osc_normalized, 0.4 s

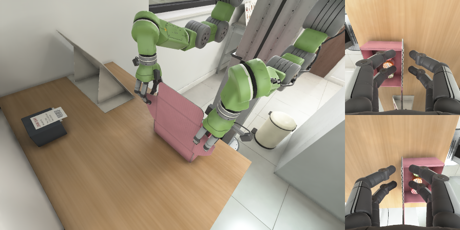R 608 -141 193, 0 10 -100, -100 1 0, 24, tips 18 -20 146, 18 20 146, -18 20 147, -18 -20 147. L 607 141 193, 0 -11 -99, 100 0 0, 25, tips 18 20 147, 18 -21 146, -18 -20 146, -18 21 146. Base. Camera 939 239 619, -55 -42 -72, -69 71 11

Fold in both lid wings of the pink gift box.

[0.003, 0.004, -0.013, 0.000, 0.000, 0.000, 0.81, 0.000, 0.033, 0.000, 0.000, -0.031, 0.000, 0.000, -0.036, 0.000, 0.000, 0.037, 0.000, 0.004, 0.001, -0.012, 0.000, 0.000, 0.000, 0.86, 0.000, -0.040, 0.000, 0.000, 0.041, 0.000, 0.000, 0.031, 0.000, 0.000, -0.041, 0.000, 0.000, 0.000, 0.000]
